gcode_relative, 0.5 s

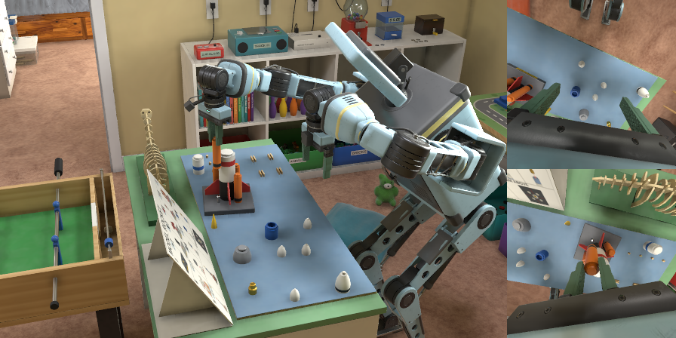R 665 -230 268, 0 0 -100, 27 -96 0, 25. L 455 45 261, 0 0 -100, 0 100 0, 110. Base. Camera 1272 1357 1096, -37 -79 -48, -91 42 0

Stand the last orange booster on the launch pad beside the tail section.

T1 G91 G1 X-0.3 Y-0.8 Z-58.0 A0.0 B0.0 C0.0 S0.1
